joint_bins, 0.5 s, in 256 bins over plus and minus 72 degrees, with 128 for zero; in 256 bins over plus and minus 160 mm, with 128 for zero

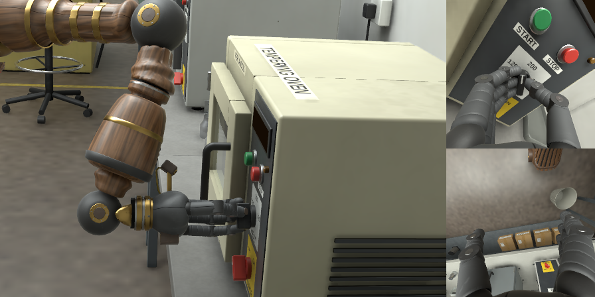R joints -3 146 115 -37 66 105, 434 -370 1380, 0 0 -100, 0 100 0, 126, tips 0 -75 145, 23 74 147, 0 74 147, -23 74 147. L joints -57 110 109 -152 111 104, 322 725 1179, -11 99 0, 78 9 61, 7, tips 0 14 144, 23 -8 145, 0 -11 146, -23 -12 147. Torso joints 920. Camera 1496 655 1718, -94 3 -34, 1 100 6

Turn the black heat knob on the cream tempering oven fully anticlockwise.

128 128 128 128 128 128 255 128 128 128 128 128 128 128 128 128 128 128 128 128 129 128 129 128 183 0 128 128 128 128 128 128 128 128 128 128 128 128 128
